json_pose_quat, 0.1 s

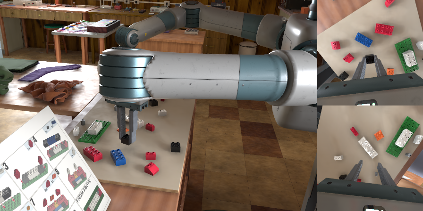R 663 -110 79, 1 0 -100, 92 40 1, 58. L 578 115 57, 0 0 -100, 97 -25 0, 30. Base. Camera 254 974 580, 23 -89 -41, -96 -26 3
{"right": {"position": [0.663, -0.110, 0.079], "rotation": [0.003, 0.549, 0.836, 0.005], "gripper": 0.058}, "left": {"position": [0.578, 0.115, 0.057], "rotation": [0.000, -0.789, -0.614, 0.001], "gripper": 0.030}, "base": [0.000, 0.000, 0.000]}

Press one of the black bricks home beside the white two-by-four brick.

{"right": {"position": [0.629, -0.189, 0.071], "rotation": [0.000, 0.474, 0.880, -0.001]}, "left": {"position": [0.644, 0.106, 0.079], "rotation": [0.003, -0.744, -0.668, -0.002], "gripper": 0.020}}
